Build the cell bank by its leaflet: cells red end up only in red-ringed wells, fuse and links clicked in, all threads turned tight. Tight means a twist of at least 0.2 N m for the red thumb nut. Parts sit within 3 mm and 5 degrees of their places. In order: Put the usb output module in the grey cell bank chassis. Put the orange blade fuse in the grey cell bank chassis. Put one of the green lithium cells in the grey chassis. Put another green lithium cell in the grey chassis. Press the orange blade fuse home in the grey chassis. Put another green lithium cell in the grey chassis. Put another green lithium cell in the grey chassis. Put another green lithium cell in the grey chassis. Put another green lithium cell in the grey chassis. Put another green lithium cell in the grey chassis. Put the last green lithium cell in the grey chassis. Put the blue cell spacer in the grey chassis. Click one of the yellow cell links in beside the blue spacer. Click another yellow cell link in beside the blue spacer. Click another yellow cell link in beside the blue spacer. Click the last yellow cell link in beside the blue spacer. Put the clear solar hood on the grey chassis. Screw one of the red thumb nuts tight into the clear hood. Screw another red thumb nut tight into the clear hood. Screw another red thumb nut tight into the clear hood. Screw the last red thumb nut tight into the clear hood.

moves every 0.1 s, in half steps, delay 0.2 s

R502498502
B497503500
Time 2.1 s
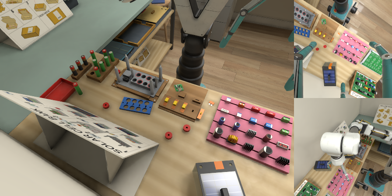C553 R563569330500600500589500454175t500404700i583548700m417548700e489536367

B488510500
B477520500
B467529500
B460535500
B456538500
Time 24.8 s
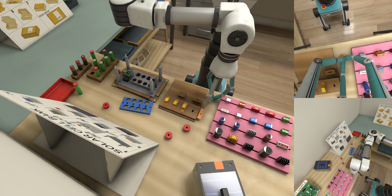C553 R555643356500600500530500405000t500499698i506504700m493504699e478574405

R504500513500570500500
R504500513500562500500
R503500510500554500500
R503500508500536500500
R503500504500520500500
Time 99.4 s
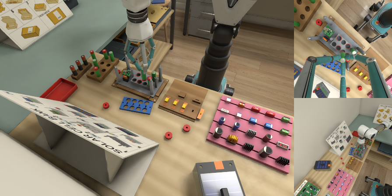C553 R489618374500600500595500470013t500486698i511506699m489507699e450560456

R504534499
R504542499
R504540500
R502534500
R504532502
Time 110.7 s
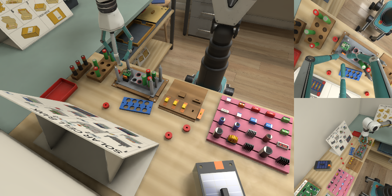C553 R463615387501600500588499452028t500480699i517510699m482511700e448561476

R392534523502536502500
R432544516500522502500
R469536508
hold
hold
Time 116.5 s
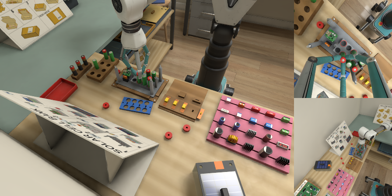C553 R483628377500600500596500471013t500487699i512506699m489507699e449565461

Rt500507498i490493496m510494496
Rt500502499i496498499m503498499
Rt500499500i501500500m499500500
R504494500t500499500i501501500m499501500
R504486500t500499500i502501500m499501500
R501474504t500498500i502501500m498501500
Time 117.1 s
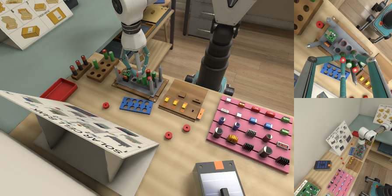C553 R483628377500600500596500471015t500486699i512507699m488507699e448566461

R492454515500508500500t500495500i504503500m495503500
R478440530500520500500
R453438557500542500500i503502500e493476574
R431448584500564500500e495476602
R417460602500580500500t500499501
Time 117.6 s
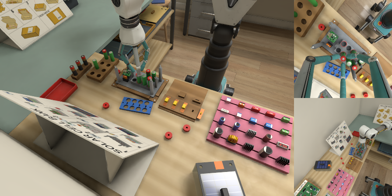C553 R482622379500600500594500467026t500481699i517510700m483510699e448564463

R409474612500588500500
R407486615500590500500
R405496615502588500500
R409508612502584500500
R417520602502576500500
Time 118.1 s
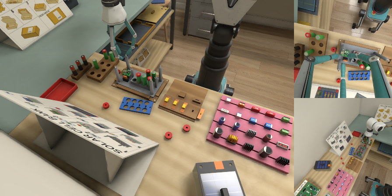C553 R465615398500600499565499424029t500479700i518510700m482511699e448561487

R438534577502554502500
R462544550502532502500
R485536524
hold
hold
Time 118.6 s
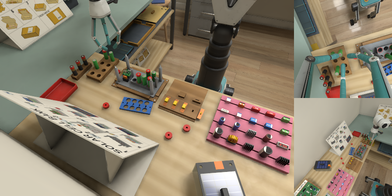C553 R450620416500600500524500403029t500479700i518510700m482511699e453563507

hold
hold
R502518500
R500536500
R502542500
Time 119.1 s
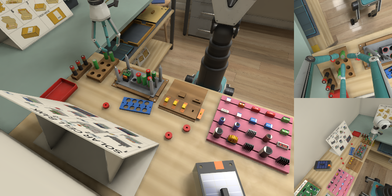C553 R449623418500600500522500402029t500479700i518510700m482511699e454563508

R502534500
R502520500
hold
hold
hold
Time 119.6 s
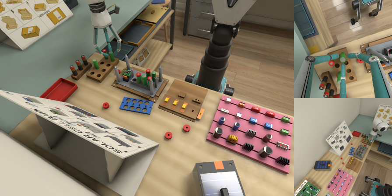C553 R449630418500600500522501402029t500479700i518510700m482511699e454564509

hold
Rt500506500i495497500m504497500
hold
Rt500506500m504497500
Rt500502499i498499499
Rt500507498i493496498m507496498
Rt500510496i488493495m512494495
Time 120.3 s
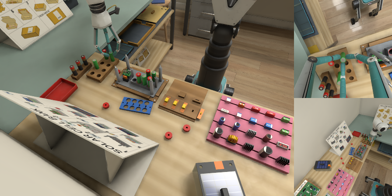C553 R449630418500600500522500402018t500485700i513508700m486508699e454564509

R504492500t500508498i490494497m509495497
R504482502t500507498
R504462500i490494496
R502438500m509495497
R511412493500490500500
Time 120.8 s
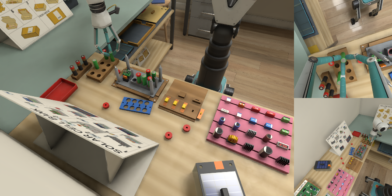C553 R449630418500600500522500402014t500488699i512507699m488507699e454564509

R524386483500472500500
R547380464500448500500
R574392439500426500500e476472416
R599418420502410500500
R614444407502402500500
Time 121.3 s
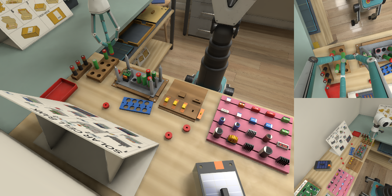C553 R451613415500600500534500406014t500488699i512507699m488506699e452562504

R621472402500398500500i490493496m510495496
R624494399500398498500
R619524406500402498500t500508497
R605554416500414498500i489493496m511495496e500512399
R580576439500434500500t500509497
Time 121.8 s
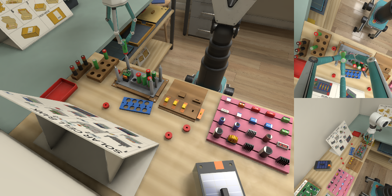C553 R472602397499600500585500447014t500488699i512507699m488506699e448557480

R549582466498460500500i487492495m512494496
R524566485t500509497i487491494
R508540497m513494495
hold
hold
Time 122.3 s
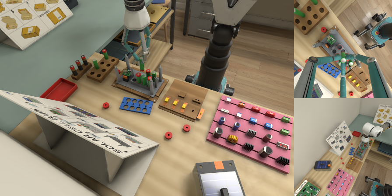C553 R487615385500600501599500487013t500488699i512507699m489507699e448561465

hold
hold
R504516500
R504532500
R504540500
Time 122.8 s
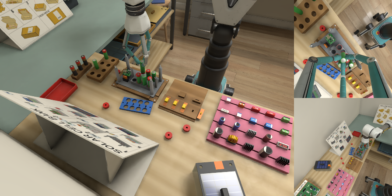C553 R487618385500600500599500488013t500488699i512507699m489507699e448562466

R502538500
R504534500
R504532500
R504522500i486492495m512493496
hold
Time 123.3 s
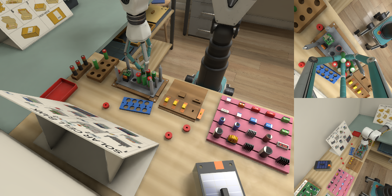C553 R487626385500600500599500488013t500488699i512507699m489507699e448565466

hold
hold
Rt500507498i489494496m509495497
R502498500t500502499i496498499m503498499
Rt500499500i501500500m499500500
R502496500t500499500i501501500m499501500
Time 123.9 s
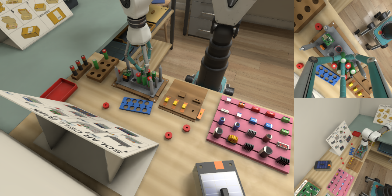C553 R487628385500600500599500488013t500488699i512507699m488506699e448566467

R504486502t500498500i502501500m499501500
R500470502t500498500i502501500m498501500
R487448506500504500500t500495500i504502500m496502500
R466434514500508500500t500495500m496503500
R430438528500524500500e497476554
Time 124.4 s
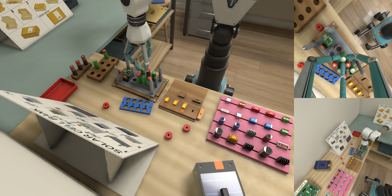C553 R487626385500600500599500488020t500484699i515509699m486508699e448566467

R394452541500538500500e498482578
R369470552500550500500e501492591
R356484557500556500500e503502589
R354494556500558500500e506506581
R354502556502558502500t500499500e507506571
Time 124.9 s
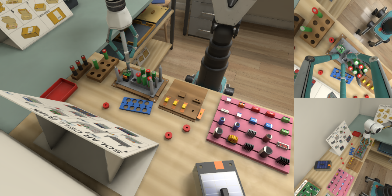C553 R472616390500600500596500471028t500480699i517510699m483510699e448562477

R356510557502556502500m499500500e508504562
R364520556502554502500
R390532545500542502500
R419536532500528502500
R453528520
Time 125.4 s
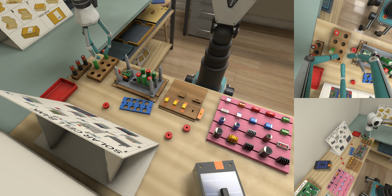C553 R440618402501600500574499433029t500479699i518510699m482510699e449563491

hold
R496504503500502502500
hold
hold
hold
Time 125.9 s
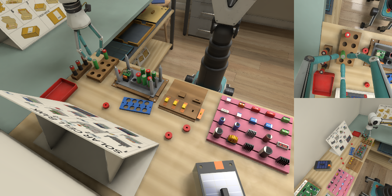C553 R431623406500600500568500427029t500479699i518510699m482510699e450564495

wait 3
R504496500
hold
hold
R502516500
R502534500
R504542500
R504536500
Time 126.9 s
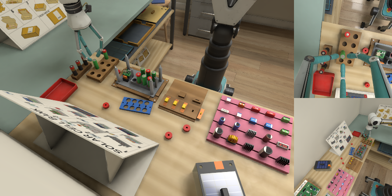C553 R431623405500600500568500427029t500479699i518510699m482510699e450564495

R504520500
hold
hold
hold
hold
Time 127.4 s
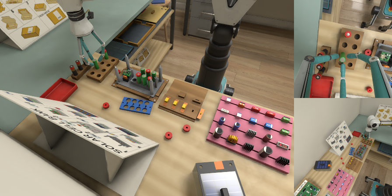C553 R431630405500600500568500427029t500479699i518510699m482510699e450565495

Rt500504500i496498500m504498500
hold
Ri496498500m504498500
Rt500503500i497498500m504498500
Rt500503500
Rt500500501i500499500m501500500
Rt500503499i495497498m505497498
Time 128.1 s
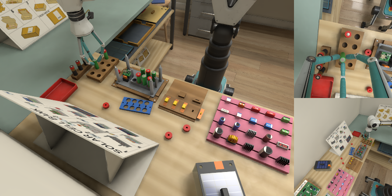C553 R431630405500600500568500427019t500483699i513508699m486508699e450565496

Rt500507497i489494496m510494496
Rt500510496i486492495m513492495
hold
R502492500i489492495
R502482500
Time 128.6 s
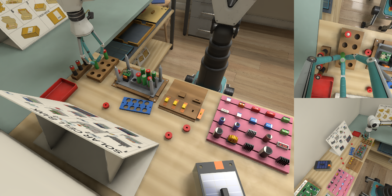C553 R431630405500600500568500427014t500486698i510507699m489506699e450565496

R504464500m512494495
R506440499500498500500
R523416491500490500500
R547396476500478500500
R578394459500468500500e492474451
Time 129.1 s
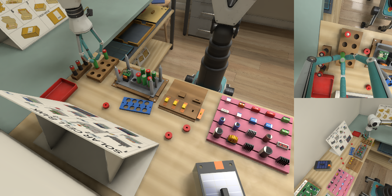C553 R431627405500600500568500427013t500486698i510506699m489506699e450565495

R603404446502462500500
R623424437502458500500m510492496
R633444432500458500500
R640462427500456500500
R642480427500456500500e499488411
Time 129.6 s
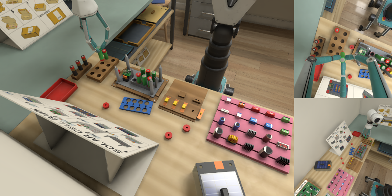C553 R444609398500600500580500440013t500485698i511506699m490507698e448560485

R631508432500462498500e502494416
R608544445500472498500e504506434
R575570463500482498500
R545582481
R521568495
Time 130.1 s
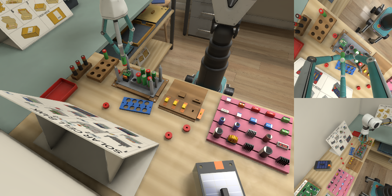C553 R470604384499600500594501465013t500485698i510506698m490506698e448558467

hold
R504516500
hold
hold
hold
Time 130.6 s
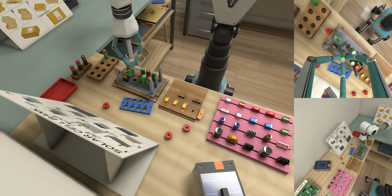C553 R477617380500600500596500471013t500485698i510506698m489506698e448562465

R504514500
R504530500
R504540500
R504538502
R504534502
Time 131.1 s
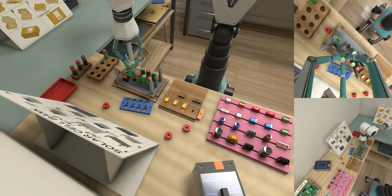C553 R477621380500600500596500471013t500485698i510506698m489506698e448563465

R504530502
R504522500
hold
hold
Ri490492496m510492496
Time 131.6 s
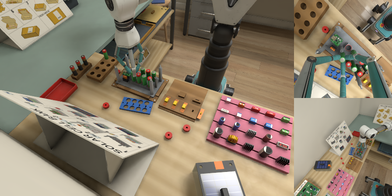C553 R478627380500600500596500471013t500485698i510506698m489506698e448566466

hold
R502498500
hold
hold
R502498502
R500500502
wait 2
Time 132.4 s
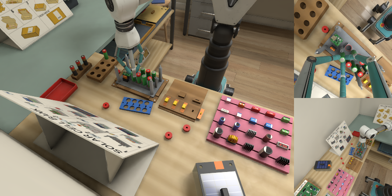C553 R478628380500600500596500471013t500485698i511505698m490506698e448567466

hold
R504498500t500507499i492494497m508494497
Rt500502499i497498499m503498499
Rt500499500i501500500m499500500
R502496500i501501500m499501500
R502486500t500498500i502501500m498501500
R500472504t500498500i502501500m498501500
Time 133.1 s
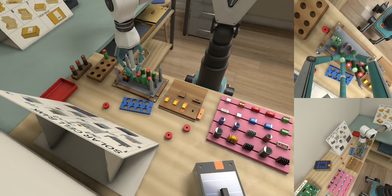C553 R477628380500600500596500471016t500483699i512506699m489506699e448567466

R490452515500504500500t500497500i502501500m498501500
R473438535500510500500t500499500i502501500m498501500
R448440562500518500500i503502500m496502500
R427450588500526500500t500499501i503502501
R410464606500532500500i503502501m497502501
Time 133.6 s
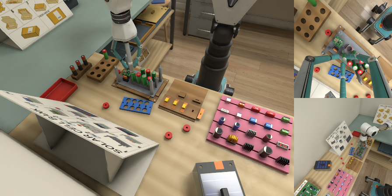C553 R475621383500600500595500468022t500481699i514508699m486508699e448565468

R403474613500536500500
R401486617502538500500i501501500
R401496617502538500500
R403508615502536502500
R410520606502532502500
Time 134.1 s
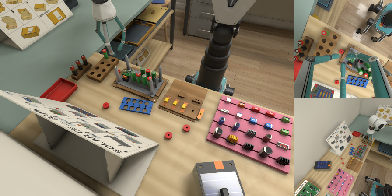C553 R456615404501600500585499447028t500480700i518510700m482510700e449563491

R432534580500522502500
R457544551
R481536526
hold
hold
